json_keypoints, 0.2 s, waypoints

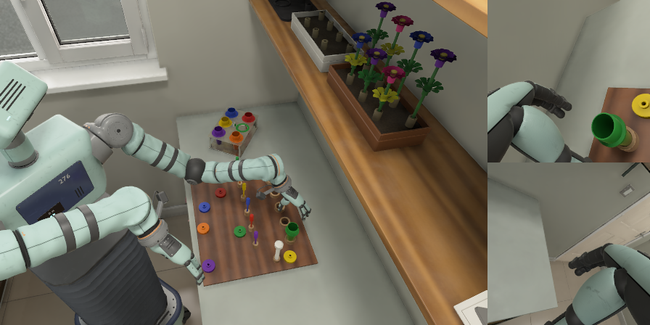R 481 38 363, 0 0 -100, 100 0 0, 81, tips 13 -10 103, 18 89 104, 3 90 105. L 575 448 152, 0 0 -100, -98 -19 0, 70, tips 12 3 105, 18 -80 106, 3 -80 106. Base. Camera 782 -175 1096, -37 57 -74, 83 55 1
{"right": {"points": [481.5, 38.1, 483.2, 431.1, 38.1, 363.2, 531.7, 38.0, 363.2], "thumb": [12.6, -10.3, 103.3], "index": [17.8, 89.0, 104.3], "middle": [3.4, 89.6, 105.3]}, "left": {"points": [575.3, 447.3, 272.1, 530.5, 439.1, 152.3, 619.1, 456.2, 152.0], "thumb": [12.4, 2.5, 104.5], "index": [17.7, -80.4, 105.6], "middle": [3.0, -80.3, 105.9]}, "base": [0.0, 0.0, 0.000]}

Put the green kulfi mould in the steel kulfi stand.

{"right": {"points": [481.7, 38.8, 484.0, 431.2, 38.7, 364.1, 531.8, 38.7, 363.9]}, "left": {"points": [591.8, 431.8, 248.1, 547.4, 425.6, 128.0, 636.5, 439.6, 128.2], "thumb": [12.5, 2.4, 104.6], "index": [17.6, -80.0, 105.5], "middle": [3.0, -80.1, 105.8]}, "base": [-0.1, 0.4, 0.000]}
